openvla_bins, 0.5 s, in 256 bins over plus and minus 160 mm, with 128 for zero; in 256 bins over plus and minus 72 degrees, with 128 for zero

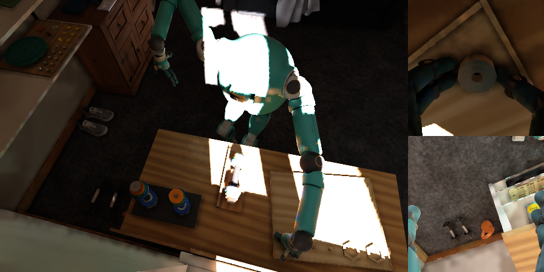R -222 -334 1319, 3 47 88, 82 49 -29, 126, tips 0 -75 146, 12 74 147, -12 74 147. L 363 487 1036, 5 47 88, -73 -59 35, 46, tips 0 31 145, 12 -32 146, -12 -32 146. Base. Camera 1181, -4 -48 -88

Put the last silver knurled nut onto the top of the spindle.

128 128 128 128 128 128 255 128 128 128 128 128 128 128 128 128 128 128 128 128 128 128 81 128 127 129 128 131 129 128 131 129 128 128 128
